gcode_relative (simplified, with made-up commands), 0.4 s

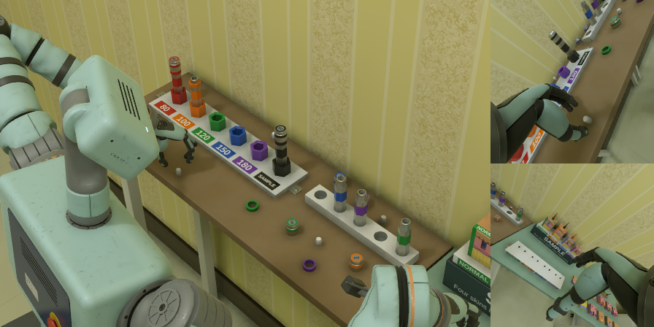R 317 -471 329, 0 0 -100, 100 0 0, 81, tips 13 -10 103, 18 89 104, 3 90 105. L 365 335 45, 0 0 -100, -97 25 0, 38, tips 12 -14 104, 20 -65 106, 5 -64 105. Base. Camera -212 -875 1237, 39 63 -67, 82 -57 -5

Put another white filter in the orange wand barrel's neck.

T2 G91 G1 X0.0 Y-0.8 Z-19.3 A-0.3 B0.1 C-6.9 S12.1
T2 M100 (thumb) -0.1 -12.6 0.0
T2 M100 (index) 0.0 13.6 -1.1
T2 M100 (middle) 0.0 12.6 0.1
